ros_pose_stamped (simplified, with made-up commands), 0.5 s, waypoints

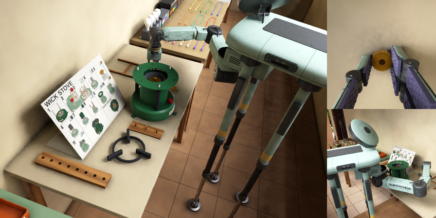R 679 8 27, 0 1 -100, 75 67 1, 27. Base. Camera -123 1125 959, 39 -63 -67, -80 -60 10
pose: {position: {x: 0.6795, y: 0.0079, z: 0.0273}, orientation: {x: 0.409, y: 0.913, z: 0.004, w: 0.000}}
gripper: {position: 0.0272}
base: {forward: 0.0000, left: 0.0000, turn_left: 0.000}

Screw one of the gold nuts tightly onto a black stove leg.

pose: {position: {x: 0.6297, y: 0.0474, z: 0.1283}, orientation: {x: 0.161, y: 0.987, z: 0.002, w: 0.002}}
gripper: {position: 0.0004}
base: {forward: 0.0000, left: 0.0001, turn_left: 0.000}
